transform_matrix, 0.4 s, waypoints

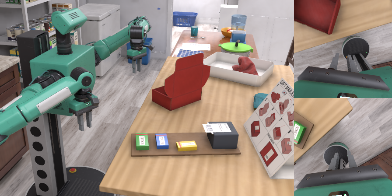R 329 -399 164, 0 0 -100, -44 -90 0, 28. L 379 180 203, 0 -1 -100, -43 -90 1, 27. Base. Camera 854 -1473 838, -22 88 -42, 97 25 1
right matrix: 0.896 -0.443 -0.005 0.329 -0.443 -0.896 -0.002 -0.399 -0.003 0.004 -1.000 0.164; gripper: 0.028
left matrix: 0.903 -0.430 0.001 0.379 -0.430 -0.903 -0.006 0.180 0.003 0.005 -1.000 0.203; gripper: 0.027
base: 0.000 0.000 0.000

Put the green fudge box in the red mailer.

right matrix: 0.896 -0.443 -0.005 0.330 -0.443 -0.896 -0.001 -0.400 -0.004 0.003 -1.000 0.163
left matrix: 0.903 -0.430 0.000 0.380 -0.430 -0.903 -0.005 0.179 0.002 0.005 -1.000 0.203
base: 0.021 -0.115 0.083
